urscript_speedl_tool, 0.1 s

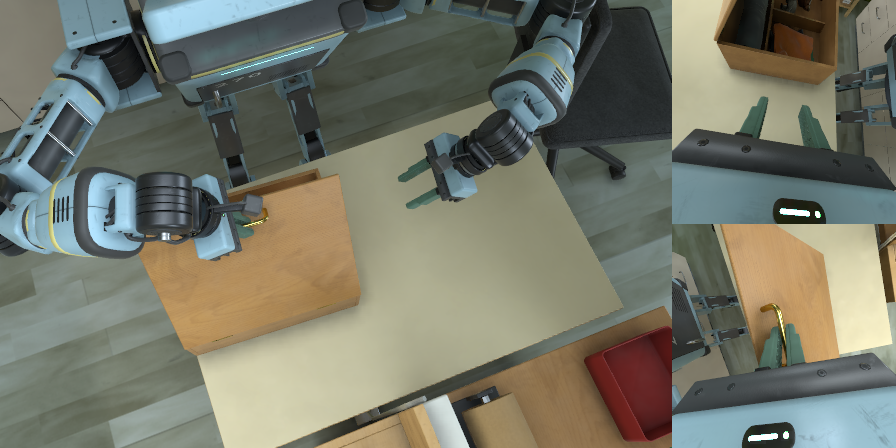R -136 892 315, 34 92 18, 29 8 -95, 8. L 148 1029 437, -65 75 -13, -24 -4 97, 44. Base. Camera 2017, 1 94 34, 100 -1 0

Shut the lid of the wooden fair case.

speedl(in_tool([-0.032, -0.105, 0.074, 0.14, -0.01, 0.06]), a=5) # right
rq_move(243) # right
speedl(in_tool([0.000, 0.000, 0.000, 0.00, 0.00, 0.00]), a=5) # left
rq_move(153) # left
set_base([0.000, 0.000, 0.00])
